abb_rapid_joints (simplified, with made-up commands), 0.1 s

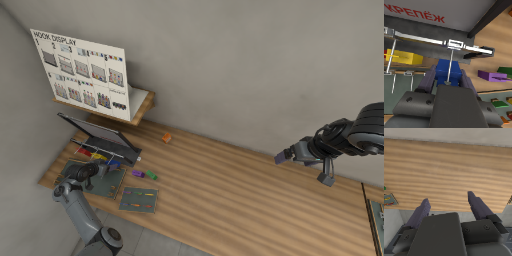R joints -34 127 24 125 -60 16 148, 391 -349 427, 0 0 -100, 0 -100 0, 94. L joints 4 3 56 82 -61 -65 -11, 401 493 100, 41 -10 -91, -24 -97 0, 55. Torso joints 633. Head 4 62. Camera 224 4 947, 47 3 -88, 7 -100 0
T_ROB_R: MoveAbsJ [-33.9,127.4,24.3,124.9,-59.9,16.2,148.1], v10, fine, tool0;
T_ROB_R: g_MoveTo 94.0;
T_ROB_L: MoveAbsJ [4.2,2.6,56.4,81.6,-60.8,-65.4,-10.7], v10, fine, tool0;
T_ROB_L: g_MoveTo 55.3;
Set_torso [632.9];
Set_head [3.9,61.9];

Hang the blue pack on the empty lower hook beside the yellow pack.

T_ROB_L: MoveAbsJ [4.6,3.8,52.0,81.2,-57.0,-69.1,-10.0], v200, fine, tool0;
T_ROB_L: g_MoveTo 52.8;
